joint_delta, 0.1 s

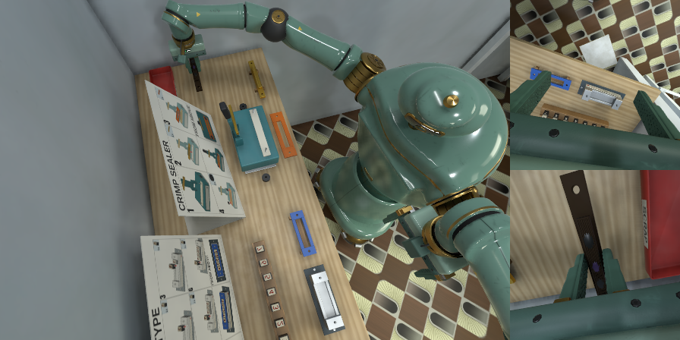R joints 139 48 -123 36 -110 118 -137, 640 -562 117, -1 -1 -100, 99 -14 -1, 22. L joints 156 55 -78 119 -107 153 -167, 381 239 277, 0 0 -100, 0 100 0, 110. Torso joints 91. Base. Camera 695 176 876, -13 -35 -93, -92 38 -2

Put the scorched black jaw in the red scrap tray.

R503501499503499501501478 L500501501501500500500500 B518496500
